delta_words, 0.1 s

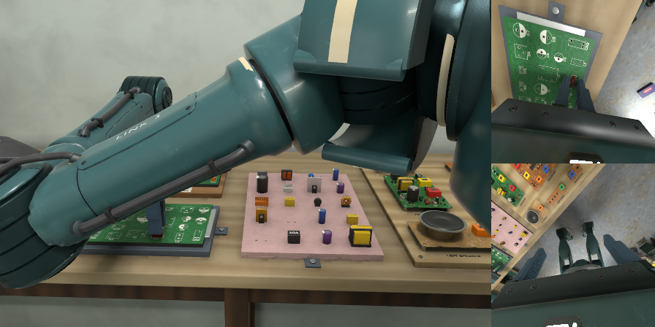R 474 0 446, 0 100 0, 83 0 -55, 110. L -146 339 603, 0 100 0, -5 0 -100, 15. Base. Camera 372, 0 36 93, 100 0 0

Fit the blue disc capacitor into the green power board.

R right 0 L right 13 up 33 away 11 tipaway 0 open 3 B500500500
